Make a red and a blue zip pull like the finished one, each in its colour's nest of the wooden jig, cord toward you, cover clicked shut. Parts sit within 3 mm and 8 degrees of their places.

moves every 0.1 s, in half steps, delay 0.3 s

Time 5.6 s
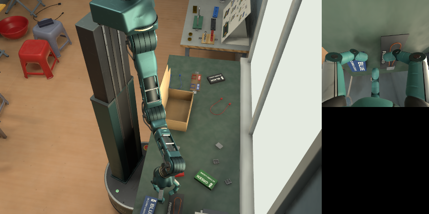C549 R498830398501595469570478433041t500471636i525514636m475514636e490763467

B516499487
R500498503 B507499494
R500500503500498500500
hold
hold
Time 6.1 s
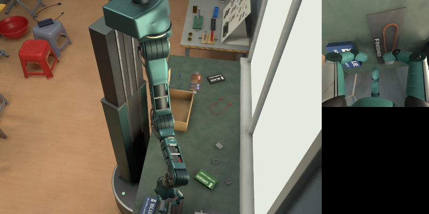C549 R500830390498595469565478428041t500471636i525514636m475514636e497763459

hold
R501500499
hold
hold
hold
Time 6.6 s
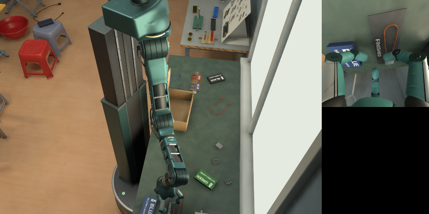C549 R500830390499595469566477428041t500471636i525514636m475514636e497763459

R515498511502488504500 B500500500
R532496521505474507500
R552494535508460512500
R567494548509448514500
R576494559510438515500
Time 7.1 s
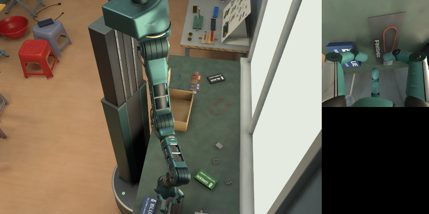C549 R503829392499595470573480434041t500471636i525514636m475514636e498764461

R579492565512434517500
R579492568510432515500
R580494569512430514500
R581494572512430511500
R581494572512430511500
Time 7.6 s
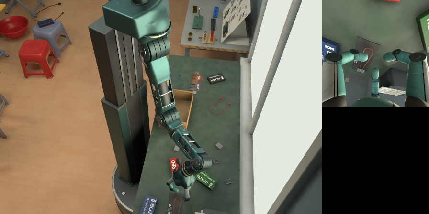C549 R523827408499598479598497483041t500471636i525514636m475514636e503766471

R576496574512430508500
R577496576513430507500
R575498578512430505500
R574502576512430505500
R569508575511434502500
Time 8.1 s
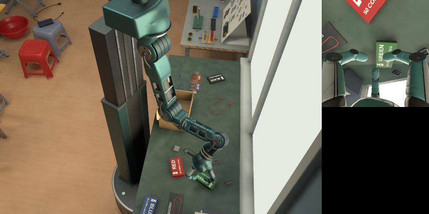C549 R542826426499599488591505541041t500471636i525514636m475514636e505767478

R562512571510440501500
R547518558508452500500
R533524541507464498500
R518524525504480498500
R509520511503492500500
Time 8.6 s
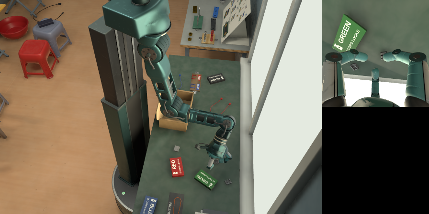C549 R561828447499600498548502587041t500471636i525514636m475514636e507767484

R503512503501498499500
hold
hold
hold
R500518500t500501500i499499500m501499500
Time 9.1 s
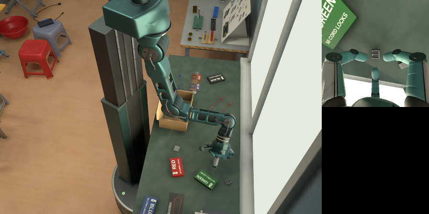C549 R564833450500600500539500592041t500471636i525514636m475514636e508767484

R500534500t500503499i496498498m504498498
R500534500t500501500i499500500m501500500
R500526500t500502500i497498499m503498499
R500514500t500501501i500500501m500500501
Rt500501500i499499500m502499500
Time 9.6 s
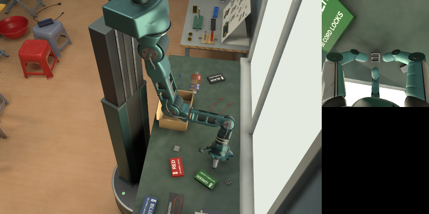C549 R564837450500600500540500592036t500473636i523513635m477513635e508767484

Rt500500501i501500501m499500501
Rt500502501i498499501m502499501
Rt500504501i496498501m504498501
Rt500505500
Rt500504500i495497500m505497500
Rt500504500i495497500m505497500
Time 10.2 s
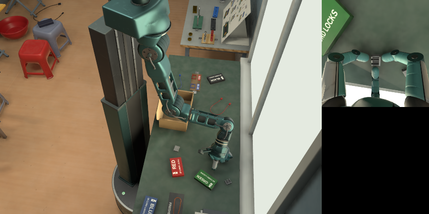C549 R564840450500600500540500592031t500476637i521512637m479512637e509767484

Ri495497500m505497500
Rt500499499i500500499m505497499
Rt500501498i497498497m502499498
Rt500504496i494496495m504498496
Rt500506497i492495495m505497496
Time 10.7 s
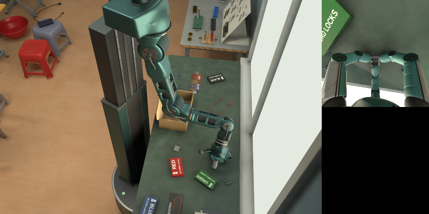C549 R564839450500600500540500592022t500479638i517510638m485509637e509767484

Rt500506497m504498497
Ri492495495m503498498
Ri492495495
Ri492494495
hold
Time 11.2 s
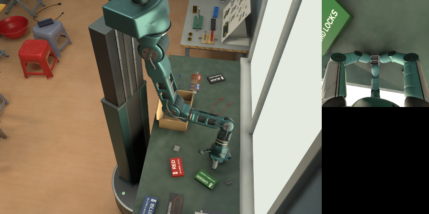C549 R564840450500600500540500592020t500479637i517510637m487507635e509767484

R500498503i492494495
R505480510501504499500i492494495m502498499
R508462521503508494500t500506496i492494494
R519458550505518488500i492494494
R528464578509528481500i493493494
R536472602515536475500i493493495
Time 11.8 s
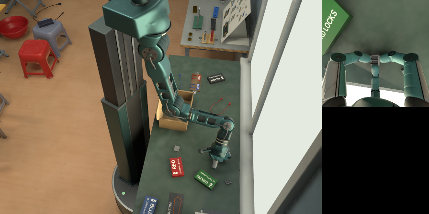C549 R564838451501600500541499591020t500479637i517510637m487507635e509767484

R538480615517542475500i493493494m502498499
R537488619520544475500i493493494m502498499
R536492620523544478500i493493494m502498499
R532494622526542483500i493493494m502498499
R530494623529542486500i493493494m502498499
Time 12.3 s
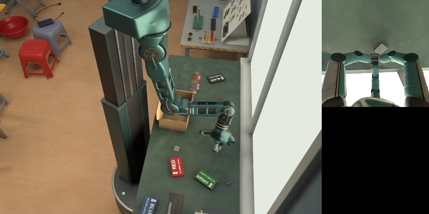C549 R572829473519598506562483577020t500479637i517510637m487507635e506767488

R523494625532542492500i493492494m501498499
R516494627534540499500i493492494m501498499
R508492627533540509500i493492494
R502492627532540516500i493492494
R494492628528538523500i493492494m501499499
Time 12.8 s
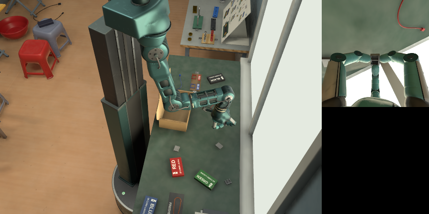C549 R581827509539591517583458537020t500479637i517510637m487507636e509767494

R486494626522536532500i493492493m501499499
R481494627514534540500i493492493
R475496627506534546500i493492494m501499500
R461496619496536545500i493492494m501499500
R442498610487538543500i493492494m501499500
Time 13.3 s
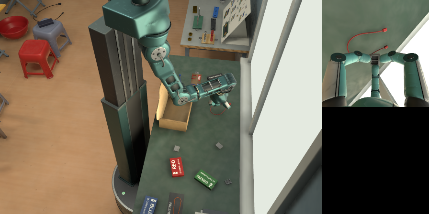C549 R579825543528592525596472496020t500479637i517510637m487508635e521762504

R420496595484542535500i493492494m501498499
R405496579487544523500i493492494m501498499
R405502562488542513500i493492494m501498499
R415508547490538507500i493492494m500498499
R432516535493530505500i493492494m500498499
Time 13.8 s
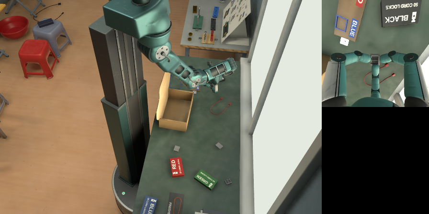C549 R564824572501599513593504462020t500479637i517510637m487508636e527755519

R449522526496522502500i493493495m505497497
R467526518497514500500t500504497i495495496m502499498
R479530511500510500500t500503498i496497498m499500500
R490524505i496496497
R496516502i496496497
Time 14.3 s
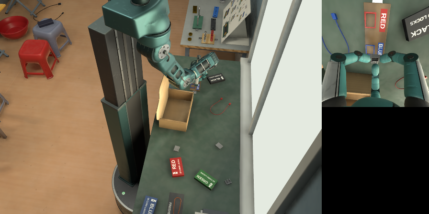C549 R546827582498600505579505439019t500479637i517510637m488507635e517758520

R499508501500500500500i496496497
hold
Ri496496497
Ri496496497
Ri496496497
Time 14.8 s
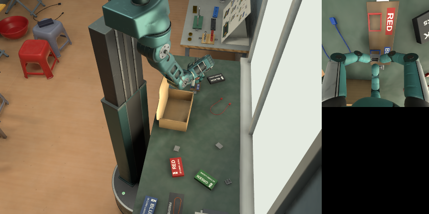C549 R543833583498600505576504435019t500479637i517510637m488507634e516759521

R500504497503498497500i496496497
R500514492505496494500i496496497
R498520490507496493500i496496497
R498518493505498494500i496496497
R500514497i496496497
R501512499501498499500i496496497
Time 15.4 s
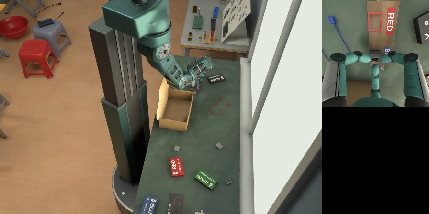C549 R543835582501600507577504437019t500479637i517510637m488507634e514760518

R500510500t500502499i498498499
Rt500501500i499500500
Rt500499500i501500500
Rt500498500i502501500m498501500
Rt500497500i502501500m497502500
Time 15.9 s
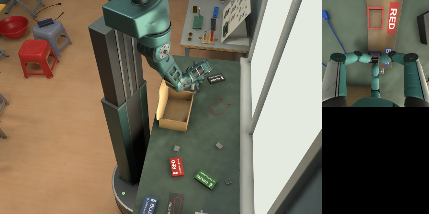C549 R543838582503600509578503438020t500479636i517510637m488507634e514760518

Rt500497500i503502500m497502500
Rt500497500i504502500m493504501
hold
Rm495503502
Rm497502501
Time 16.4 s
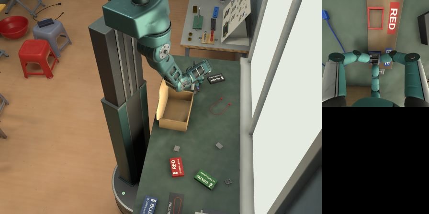C549 R543838582503600509578503438026t500475637i520511637m485509635e514760518

hold
hold
Rt500501500
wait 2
R501486499
R504476501499500501500
R514482508494500503500
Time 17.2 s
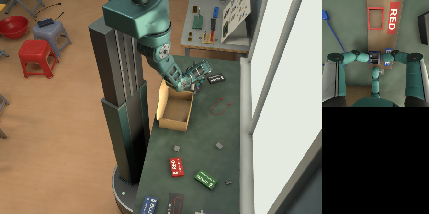C549 R543838582503600509578503438034t500475637i522513637m478513636e514760518

R526494513489502503500
R530502514489500503500
R525506512489500503500
R513510507
R503514503
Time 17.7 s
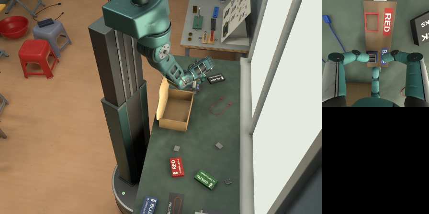C549 R547835583501600504578502437034t500475637i522513637m478513636e520756524

R499512499
hold
R501500499
R500500497
R498500496
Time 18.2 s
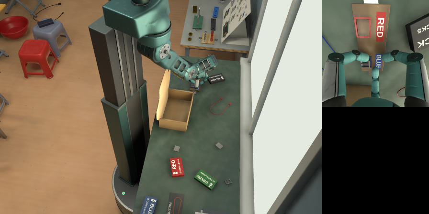C549 R549838584500600500578500437034t500475637i522513637m478513636e523752528

R498500496
hold
R498500496
R499500499
R500500503
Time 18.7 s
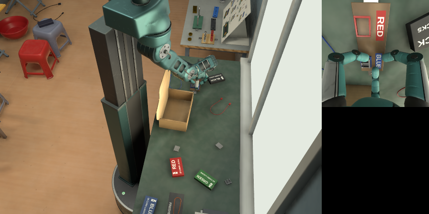C549 R549838584500600501578500437034t500474637i522513637m478513636e523752528

hold
hold
hold
R503478497501498499500
R510456490503496497500t500497499i502501499m498501500
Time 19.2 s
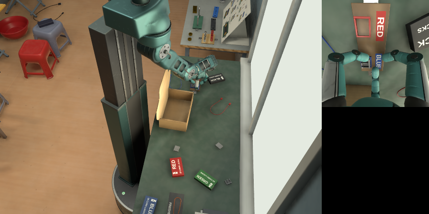C549 R549838584500600500578500437034t500475637i522513637m478513636e523752528

R527452465507488490500i503502499m497502500
R544460440512478484500t500497500
R558472417512470478500
R566482403512466473500
R568490394510464471500
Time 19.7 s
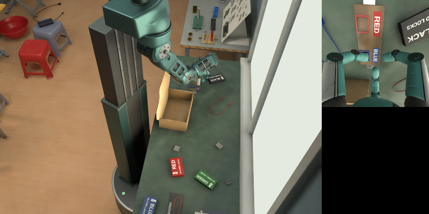C549 R552830582503600503580499441037t500473636i523514636m477513636e520756523

R565494391505462472500
R561496390499462472500
R555498388496464472500
R549500385489466474500
R542500381483466474500
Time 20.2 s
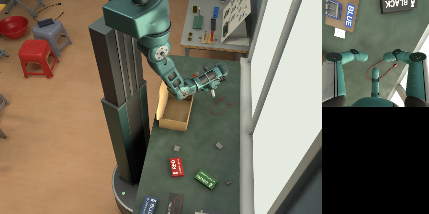C549 R571825554525595518594481471041t500471636i525515636m475514636e515764504

R534500378478466477500
R528500379472466480500
R521498377470468483500
R515498375467468486500
R509500375463468490500
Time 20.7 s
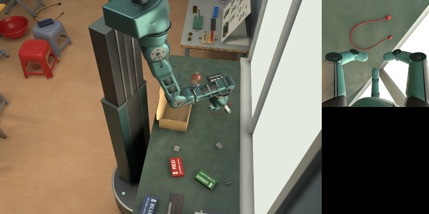C549 R581825525539590519592460501041t500471636i525515636m475514636e512766496

R507498375460470493500
R501496375460470499500
R498496376460468502500
R495496376463466507500
R491494374467464513500
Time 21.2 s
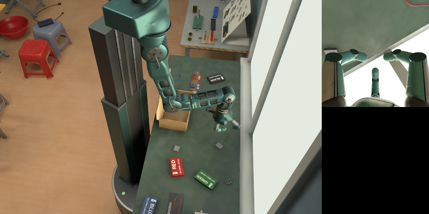C549 R585824492545589505581457539041t500471636i525515636m475514636e507767491

R488492374468462520500
R487494376473458527500
R485496375480452533500
R483500378489448539500
R481510385497448541500
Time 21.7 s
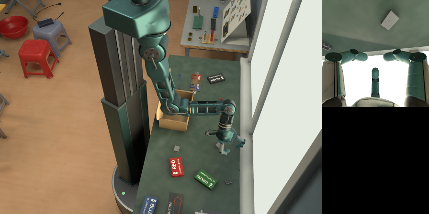C549 R582822455536593491563484576041t500471636i525515636m475514636e508767486

R485520399504452537500
R489534424507462528500
R491544454505474518500
R496540477502486510500
R500528492500494503500
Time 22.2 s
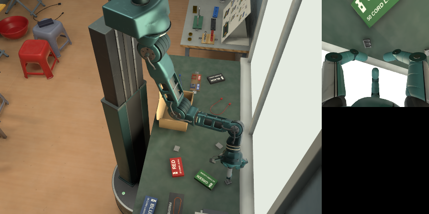C549 R576824428509600497529501596041t500471636i525515636m475514636e517763476

R501514499
hold
hold
R502516504t500503500i498499500m502499500
R502532507499500501500t500503499i498499499m502499499
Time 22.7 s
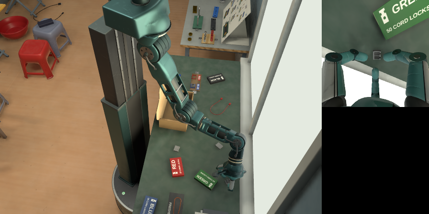C549 R575833422500600500516500599041t500471636i525515636m475514636e522760471

R502536507t500505498i496497498m505497498
R500528503t500499500i499500500m501500500
R500514500t500501500i498499500m502499500
Rt500499501i500500501m499501501
Ri500500501
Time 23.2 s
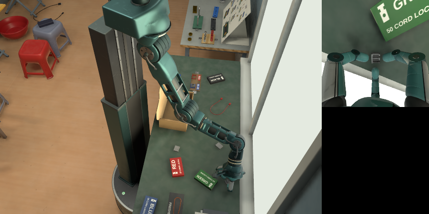C549 R575839423499600500516500599034t500475635i522513635m478513635e524760471

Rt500502501i499499501m502499501
Rt500505501i496498501m504498501
Rt500505500
Rt500504500i496497500m505497500
Rt500503500i495497500m505497500
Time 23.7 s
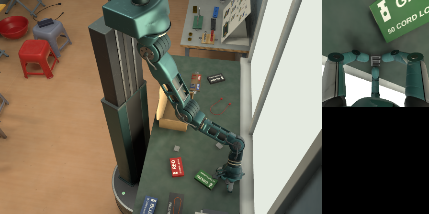C549 R575840423499600500516501599031t500477637i521512637m480512637e524759471

Rt500503500i495497500m505497500
Rt500498499i500500499m505497499
Rt500500499i498499498m501499499
Rt500503497i495497496m503498497
Rt500506497i493496496m504498496
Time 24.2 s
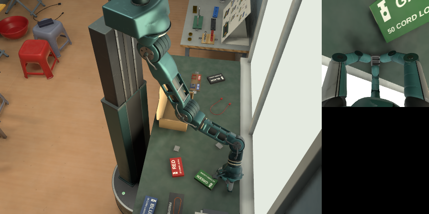C549 R575840423499600500516501599021t500479637i517510638m486508637e524759471

Rt500506497i492495495m505497496
Ri492495495
Ri492495495m504498498
Ri492494495
hold
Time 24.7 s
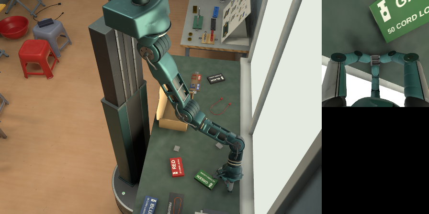C549 R575840423499600500516501599020t500479636i517510637m487507635e524759471

R500496500
R500474500
R500448500i492494495
R500418500499500499500i492494495
R499394501498500496500t500506496i492494494
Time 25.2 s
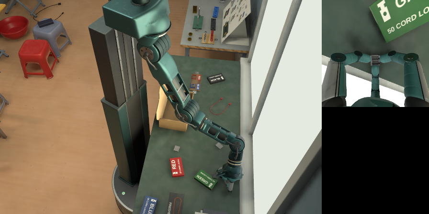C549 R575838423499600500516501599020t500479637i517510637m487507635e523760471

R499380501495500493500i492493494
R497378500493500490500i492493494
R499376501490500488500i493493495m503498499
R499376501488500483500i493493495m503498499
R499376501485500481500i493493494
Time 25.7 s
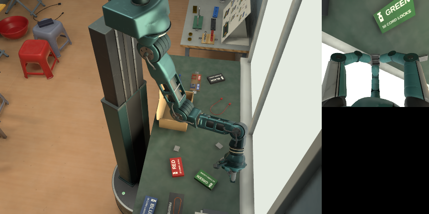C549 R575810423505600496516504599020t500479637i517510637m488507635e518763474

R499378501484500479500i493493494
R499386501484500479500i493493494
R500396500484500479500i493493494m502498498
R500420500488500483500i493492494m502498498
R500446500491500489500i493492494m502498499
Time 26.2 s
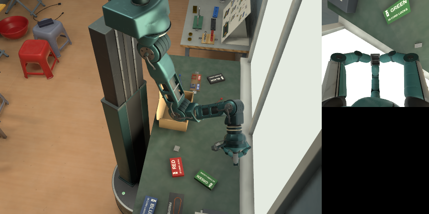C549 R575777423523596482518514597020t500479637i517510637m488507636e517763475

R500474500494500495500i493492494m502498499
Ri493492494m502498499
Ri493492494m502498499
Ri493492494m502498499
Ri493492494m501498499
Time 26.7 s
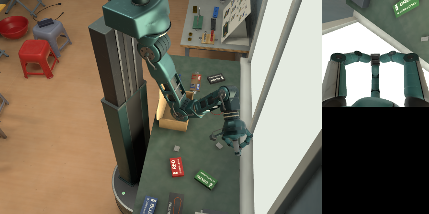C549 R575765423531592475519520596020t500479637i517510637m487507635e519762475

Ri493492494m501498499 B497500496
Ri493492494m501498499 B492500488
Ri493492494m501498499 B487500478
R494496500i493492494m501498500 B481501470
Ri493492494m501498500 B476501462
Ri493492494m501498500 B471501455
Ri493492494m501498499 B466502448
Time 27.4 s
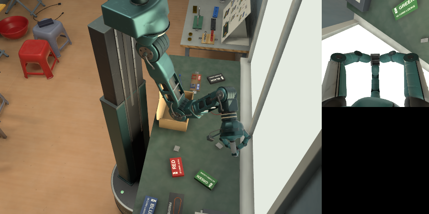C549 R569765421530592474523520595020t500479637i517510637m487507636e513762475

R499500501i493492494m501498499 B462502440
Ri493492494m501498499 B458503435
Ri493492494m501498499 B455503430
Ri493492494m501498499 B452503426
R499498501i493492494m501498499 B450504423
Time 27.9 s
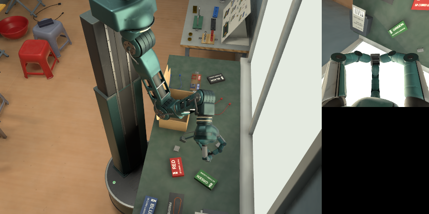C549 R542765415525592469539520590020t500479637i517510637m487507636e498762478

Ri493492494m501498499 B449504419
Ri493492494m501498499 B447504417
Ri493492494m500498499 B447504418
Ri493492494m500498500 B447505417
R501500501i493492494m500498500 B448505418
